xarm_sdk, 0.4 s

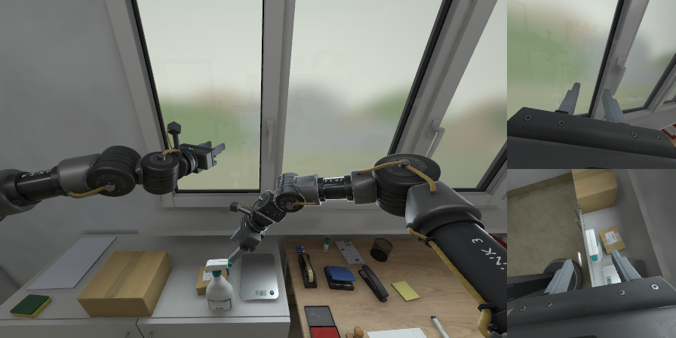R 548 61 1140, 0 58 -82, 100 1 0, 70. L 677 118 1451, 92 -40 0, -40 -92 -1, 42. Camera 142 -1 1626, 90 -1 -43, -1 -100 0
right.set_servo_cartesian([548.0, 61.2, 1140.0, 179.7, -35.1, 90.5])
right.set_gripper_position(541)
left.set_servo_cartesian([677.2, 118.2, 1450.8, -103.7, -89.3, -100.0])
left.set_gripper_position(323)

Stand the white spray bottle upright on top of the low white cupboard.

finish()
